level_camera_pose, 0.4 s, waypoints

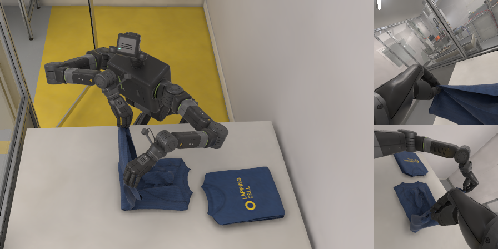R -164 1388 1177, 7 99 -8, 65 -10 -75, 0, tips 13 39 125, 22 52 126, 3 50 127, -12 47 121, -28 49 109. L -128 1386 872, -33 89 -30, 66 45 60, 0, tips 15 -43 124, 19 -55 126, 6 -49 126, -13 -47 122, -27 -49 110. Base. Camera 2465, 6 76 65, 100 -8 0
R459847544507599492565490425000t500500500i500500500m500500500r500500500l500500500 L468846468467589470566545560000t500500500i500500500m500500500r500500500l500500500 B500500500

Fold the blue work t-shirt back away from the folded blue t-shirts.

R452849544506600493565491424000t504520493i498490496m502492496l500501500 L461848467468590471566543561000t505466482i499521490m499511494
